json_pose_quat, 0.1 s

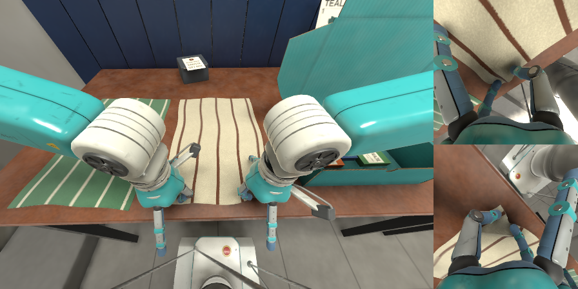R 263 -97 13, 0 0 -100, -4 100 0, 26, tips 0 -19 123, 96 0 109, 0 20 123, -96 0 108. L 255 103 13, -1 0 -100, 4 -100 0, 26, tips 0 19 123, 96 0 108, 0 -20 123, -96 0 109. Base. Head 0 52. Camera 150 0 352, 62 0 -79, 0 -100 0
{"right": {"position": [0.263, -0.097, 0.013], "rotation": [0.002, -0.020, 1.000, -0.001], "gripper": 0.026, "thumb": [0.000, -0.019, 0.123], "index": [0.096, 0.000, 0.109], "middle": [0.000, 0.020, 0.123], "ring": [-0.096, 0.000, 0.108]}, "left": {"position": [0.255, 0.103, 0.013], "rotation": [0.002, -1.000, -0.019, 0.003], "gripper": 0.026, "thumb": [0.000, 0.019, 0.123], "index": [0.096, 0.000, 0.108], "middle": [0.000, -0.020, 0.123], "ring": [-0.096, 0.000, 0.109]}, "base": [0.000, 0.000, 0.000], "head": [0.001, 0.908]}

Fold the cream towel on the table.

{"right": {"position": [0.263, -0.095, 0.011], "rotation": [0.002, -0.020, 1.000, 0.000], "gripper": 0.018, "thumb": [0.000, -0.015, 0.123], "middle": [0.000, 0.016, 0.123], "ring": [-0.096, 0.000, 0.109]}, "left": {"position": [0.255, 0.102, 0.011], "rotation": [0.004, -1.000, -0.019, 0.004], "gripper": 0.017, "thumb": [0.000, 0.014, 0.123], "middle": [0.000, -0.015, 0.123], "ring": [-0.095, 0.000, 0.109]}}
